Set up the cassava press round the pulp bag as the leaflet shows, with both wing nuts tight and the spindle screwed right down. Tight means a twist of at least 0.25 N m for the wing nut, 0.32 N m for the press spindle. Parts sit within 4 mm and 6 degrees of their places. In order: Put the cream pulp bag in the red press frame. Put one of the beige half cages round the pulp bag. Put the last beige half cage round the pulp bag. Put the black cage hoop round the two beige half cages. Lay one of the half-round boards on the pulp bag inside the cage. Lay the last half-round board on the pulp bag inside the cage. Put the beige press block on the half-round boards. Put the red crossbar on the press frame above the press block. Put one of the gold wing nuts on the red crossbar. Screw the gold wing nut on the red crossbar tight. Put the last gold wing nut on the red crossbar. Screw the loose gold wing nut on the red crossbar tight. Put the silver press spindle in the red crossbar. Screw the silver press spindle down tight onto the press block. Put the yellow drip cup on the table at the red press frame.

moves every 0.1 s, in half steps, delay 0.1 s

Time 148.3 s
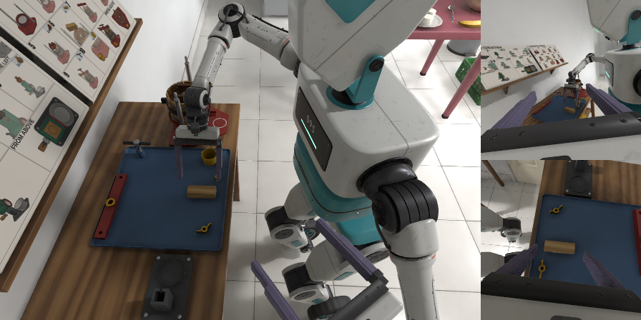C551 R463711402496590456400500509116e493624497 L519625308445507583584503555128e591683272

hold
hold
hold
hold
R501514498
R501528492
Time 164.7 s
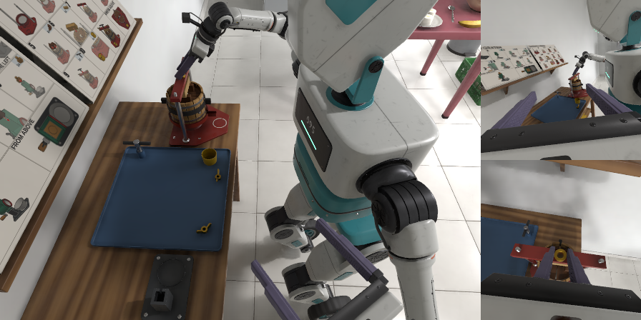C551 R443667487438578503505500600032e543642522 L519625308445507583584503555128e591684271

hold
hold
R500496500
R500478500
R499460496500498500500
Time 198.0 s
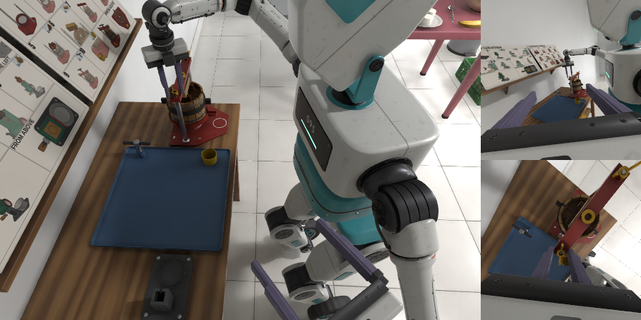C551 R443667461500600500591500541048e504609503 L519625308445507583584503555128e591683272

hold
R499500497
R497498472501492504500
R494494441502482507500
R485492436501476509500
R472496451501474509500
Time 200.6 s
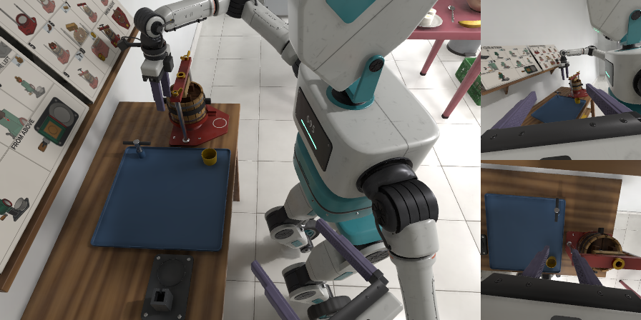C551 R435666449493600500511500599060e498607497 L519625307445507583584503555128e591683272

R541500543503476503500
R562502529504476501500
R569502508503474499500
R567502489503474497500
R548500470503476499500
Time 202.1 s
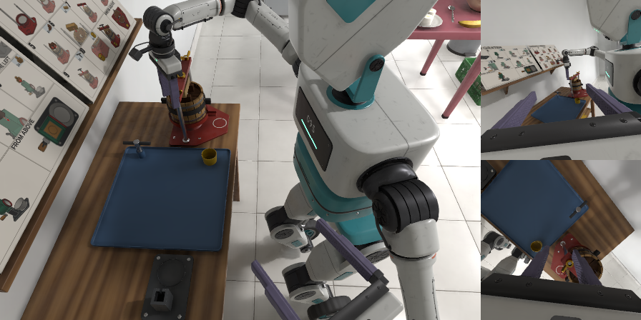C551 R441667452493600500442495581060e502610502 L519625308445507583584503555128e591683272

R556500546502474501500
R562502523503474499500
R558500498503476499500
R541502472503476499500
R525500456503476499500e491484491
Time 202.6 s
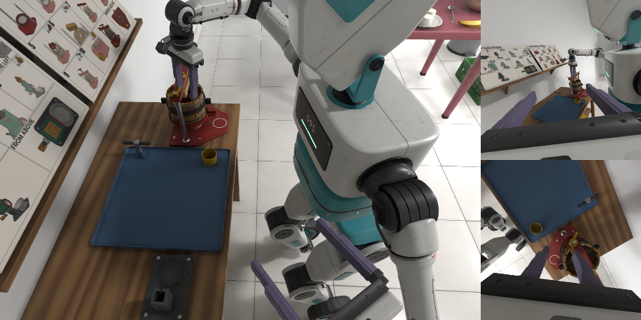C551 R454667461492600500424493565060e513617512 L519625308445507583584503555128e591683272

R500500449503474499500e474472477
R477500450503474499500
R459500465501474498500
R450500486500474500500
R454500516499476502500
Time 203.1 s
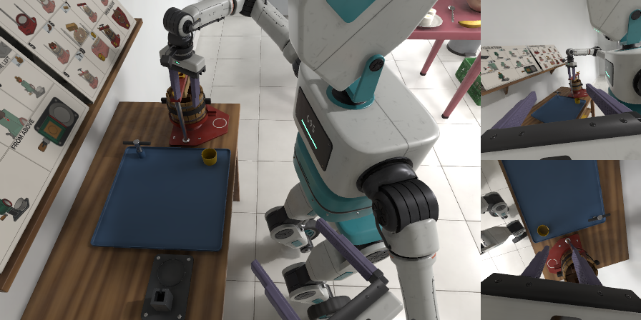C551 R453667450493600501411493545060e506611506 L519625308445507583584503555128e591683272

R463500541501474503500
R482500559503474499500
R503498568501476496500
R522498566502476494500
R537498552503476492500
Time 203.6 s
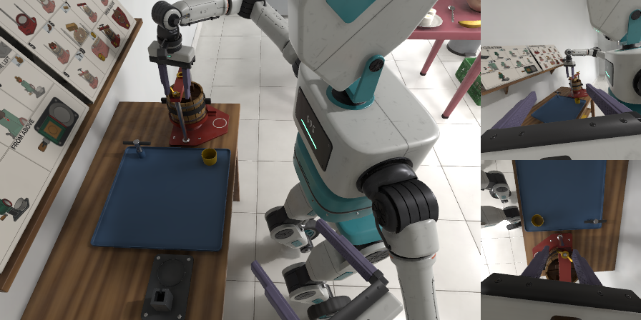C551 R446667460494600500403494522060e507614507 L519625307445507583584503555128e591683272

R514502515503484492500
R478508478502494494500
R461510464501500496500e461476466
R468508470e470478471
R482504484500500500500
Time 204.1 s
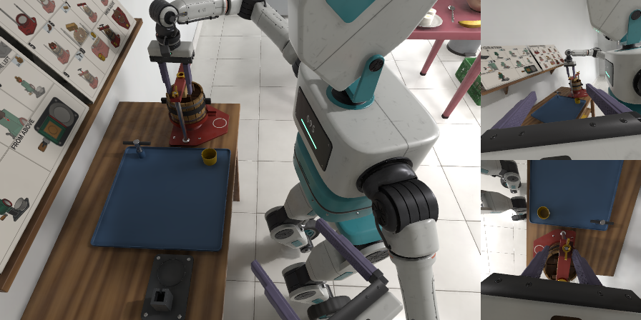C551 R446668462499600500400499510060e506614506 L519625308445507583584503555128e591683272

R494502494
hold
hold
R500500500500500500460
R500500500500500500460
R500500500500500500460
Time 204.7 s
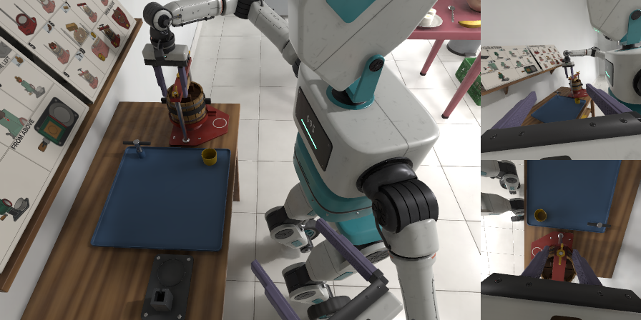C551 R443669460500600500400499510059e503612504 L519625308445507583584503555128e591683272

R500500500500500500460
R500500500500500500472
hold
hold
hold
R500500500500504500500
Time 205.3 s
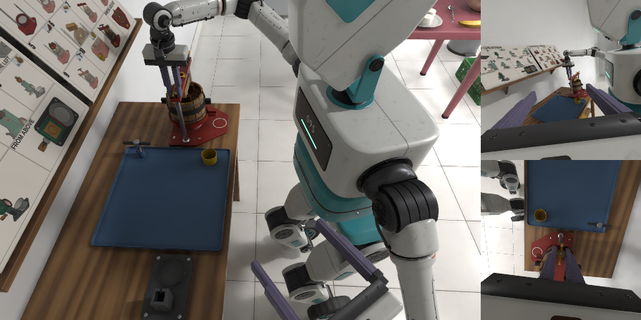C551 R443669460499600500400499510020e503612504 L519625308445507583584503555128e591683272

R500500500500534500500
R500500500500574500500
R500500500500598500500
R500500500500602500500
R500500500500602500500e503490499
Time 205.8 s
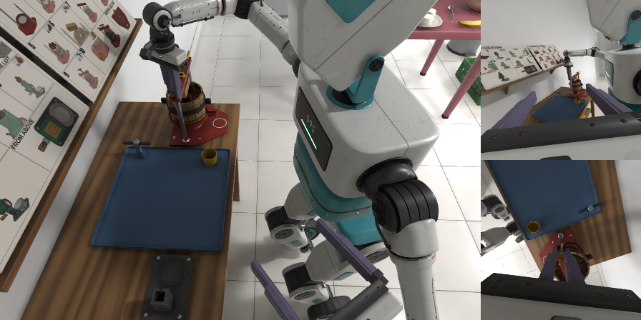C551 R443669460500600501421500562020e503612504 L519625308445507583584503555128e591683272

R500500500500602500500
R500500500500602500500
R500500500500602500500
R500500500500590500500
R500500500500574500500e503492499
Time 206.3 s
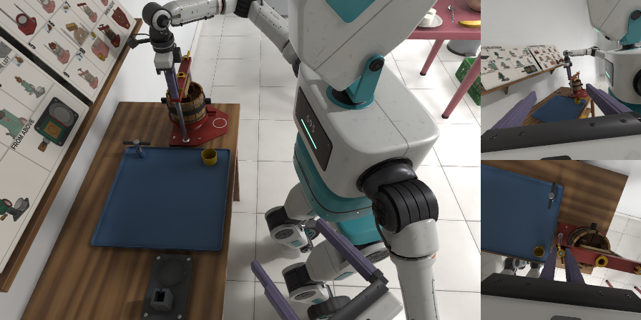C551 R443669460500600500504500600019e503611504 L519625308445507583584503555128e591683272

R500500500500558500500
R500500500500546500500
R500500500500530500500
hold
hold
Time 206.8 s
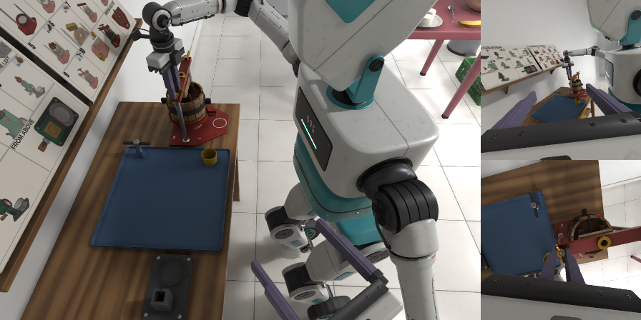C551 R443669460500600500542500591019e504610504 L519625308445507583584503555128e591683272

R500500500500506500523
hold
hold
hold
hold
hold
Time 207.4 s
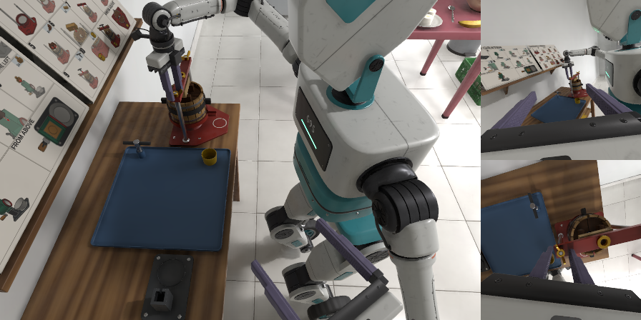C551 R443669460500600500544500590042e504610504 L519625308445507583584503555128e591683272

hold
R500484500500498500500
R498464499500494500500
R487450494502494507500
R472450489508494515500
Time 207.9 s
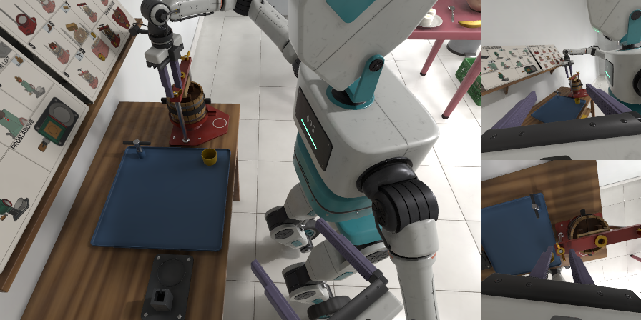C551 R443664460500600500542500591042e504609503 L519625308445507583584503555128e591683272

R445472475513492530500
R415500463518488546500e486482479
R404530460520486553500e485494482
R403552457520486555500e478508482
R409570457516486554500e472520482
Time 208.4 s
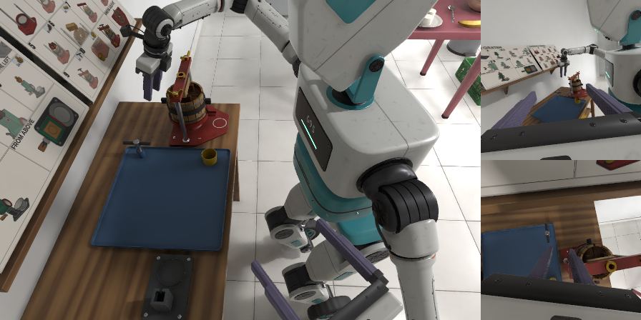C551 R423663452464592513533500594042e500604498 L519625308445507583584503555128e591683272

R415576459513486551500e469526479
R434586465510488541500
R454600472505490529500
R475602485503494516500e473562491
R493594496
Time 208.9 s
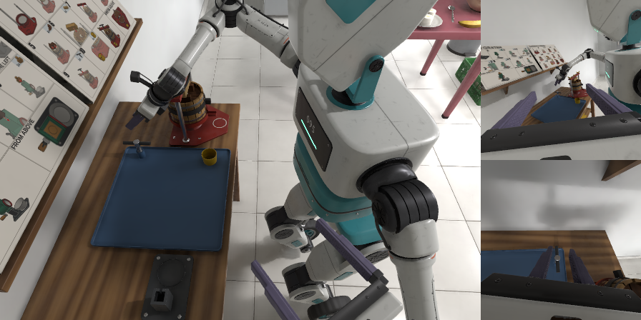C551 R405686443433572517524500597042e491612492 L519625308445507583584503555128e591683272

R500574500
R500550500
R499526502
R502510501
hold
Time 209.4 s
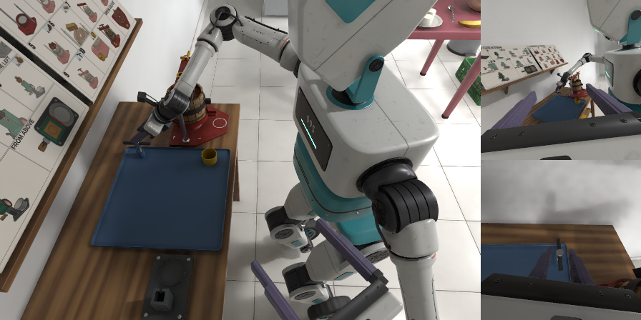C551 R405700443432571517524500597042e488622490 L519625308445507583584503555128e591683272

hold
hold
R494516500499500502503
R489532503499498502500
R484542503
R482540503e490512486
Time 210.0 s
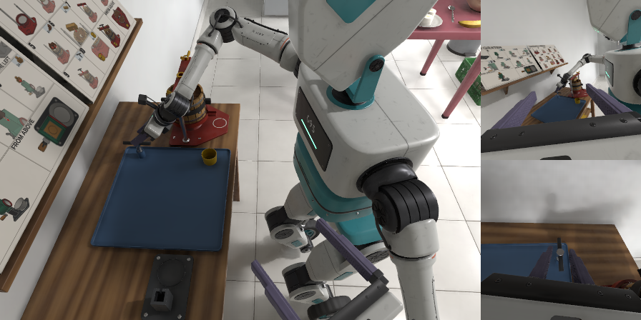C551 R404704443431571516523500597042e487624489 L519625308445507583584503555128e591683272

R487536502
R489526503
R496514501
hold
R500500500
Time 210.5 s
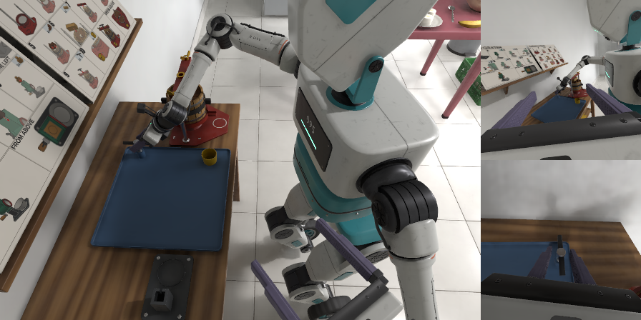C551 R400712444431570516523500597045e485627486 L519625308445507583584503555128e591684272

hold
R499500502500500500460
R500500500500500500460
R500500500500500500460
R500500500500500500461
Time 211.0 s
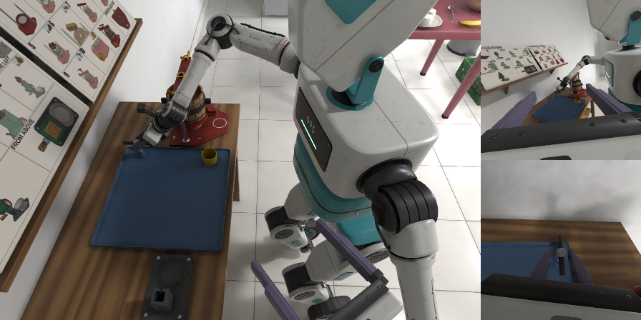C551 R400712444431570516522500597028e485627486 L519625308445507583584503555128e591684272

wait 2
R500498500
R500480500
R501456498
R501424498
R503402499e519452519
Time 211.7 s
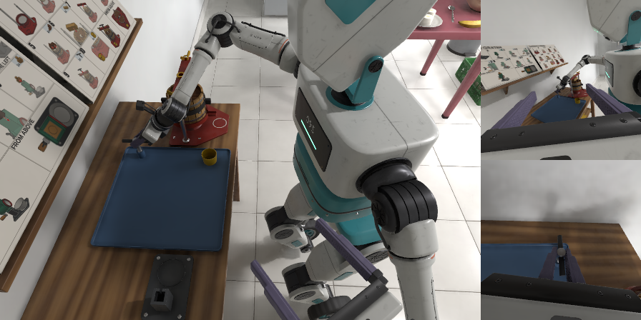C551 R400707444431570516523500597021e486625488 L519625308445507583584503555128e591684272

R506388502501500503500e523450520
R515386505502500507500e529456527
R535394514503500511500
R553404524502500513500
R567418539503500511500
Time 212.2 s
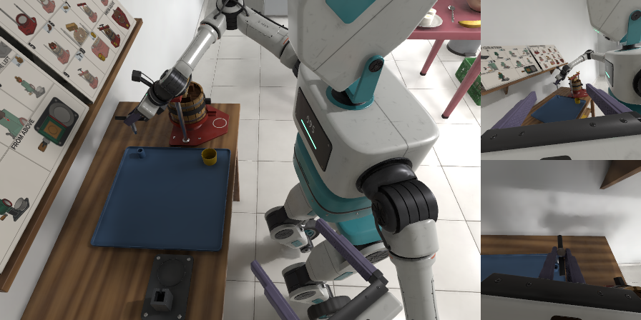C551 R404679445428567516522500598021e493614495 L519625308445507583584503555128e591683272

R573428552503500509500
R573434560
R570434563
R568434567501500498500
R567438571499498496500
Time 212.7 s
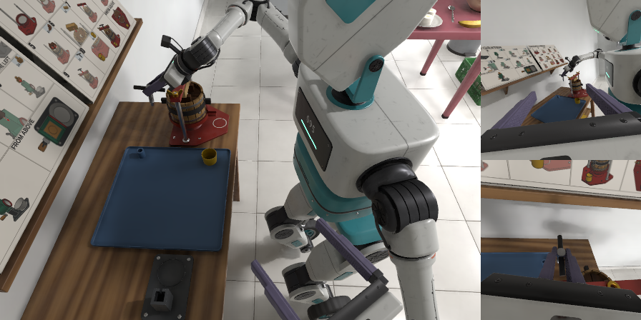C551 R424658459423562516521500598021e514619512 L519625308445507583584503555128e591683272

R567450577499500491500
R568462582499500489500
R563480578499500489500
R554498571499500491500e549564506
R537510552499500491500
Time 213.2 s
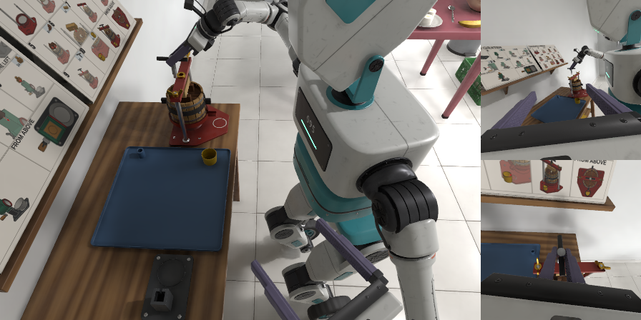C551 R442646479427567514520500598021e534634521 L519625308445507583584503555128e591683272

R522514530
R510512516
hold
hold
hold
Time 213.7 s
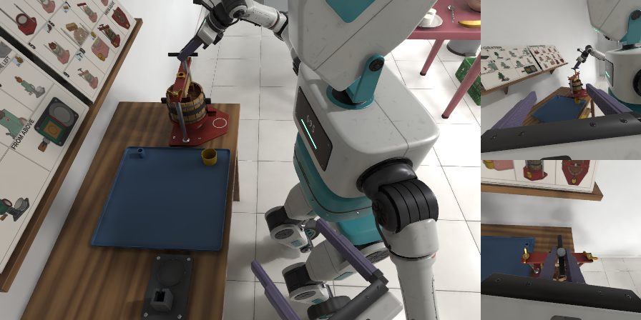C551 R448649487430570514520500598021e540643522 L519625308445507583584503555128e591683272

hold
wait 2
R489500503
R477504505
R475504504
R480504504500500500500
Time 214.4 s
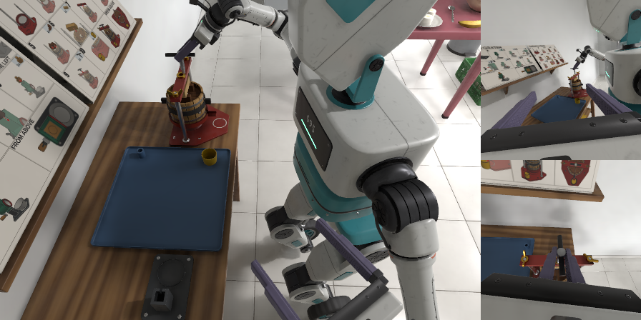C551 R445650487430570514520500598021e539642522 L519625308445507583584503555128e591683272

R489504503
R496506501
R500506500
R500508500
R500514500
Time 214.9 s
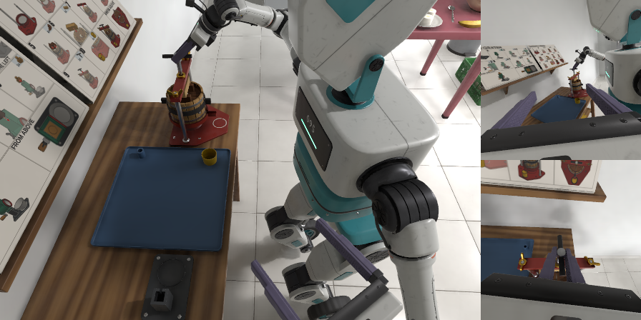C551 R443651488430570514520500598021e539641522 L519625308445507583584503555128e591683272

R500520500
R502522501
R503522499
R501512498
R499504502500502500500
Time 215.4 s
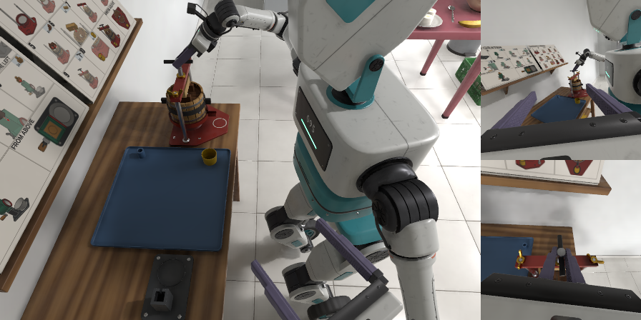C551 R443657488430570514520500598021e541643522 L519625308445507583584503555128e591683272

R501504503501516498500
R501504503501530498500
R501504504501536498500
R501504504501536498500
R501504504500538500500
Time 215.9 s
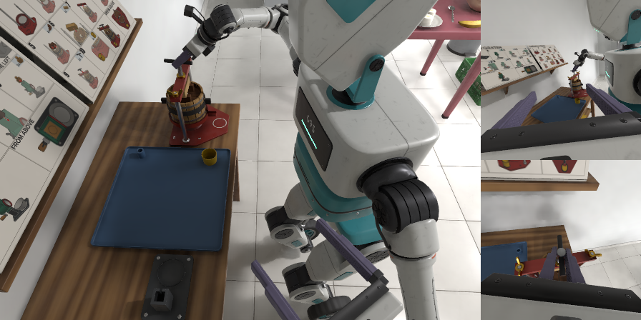C551 R443657488435570528540500592021e535636522 L519625308445507583584503555128e591683272

R501504503500536500500
R501502503500522500500
hold
hold
R500500500
hold
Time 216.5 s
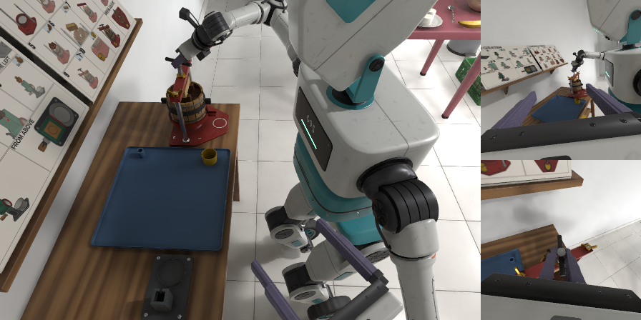C551 R443657489442570541558500582021e526627519 L519625308445507583584503555128e591683272

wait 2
R500500500500500500540
R500500500500500500540
R500500500500500500540
R500500500500500500540
R500500500500500500540
R500500500500500500540
R500500500500500500523
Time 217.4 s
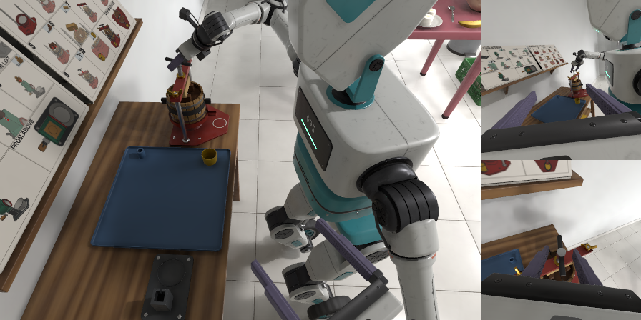C551 R443657489442570541558500582061e526627519 L519625308445507583584503555128e591683272

hold
hold
hold
hold
R500506500490496484500
R500512500479492468500
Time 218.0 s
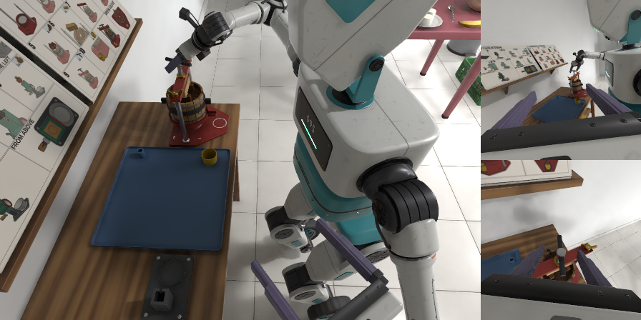C551 R443657489443571540557500582084e526627519 L519625308445507583584503555128e591683272

R501512498472490457500
R503512497471488453500
R504510495470488450500
R506508496470488450500
R506504496475488456500
